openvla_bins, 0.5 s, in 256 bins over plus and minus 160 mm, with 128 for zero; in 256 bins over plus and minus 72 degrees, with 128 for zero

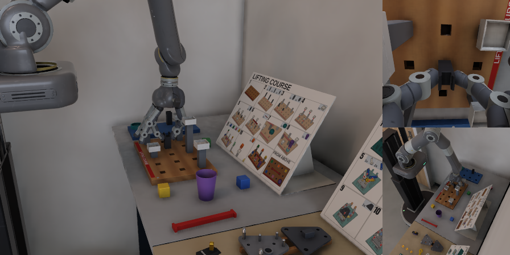R -85 24 1212, -6 95 29, -95 4 -31, 15, tips 0 -21 175, 30 94 176, 0 17 177, -30 101 174. Base. Camera 1282, -1 -95 -32

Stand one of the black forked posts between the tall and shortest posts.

128 128 128 128 128 128 31 128 106 137 128 128 128 128 160 145 128 123 132 128 128 128
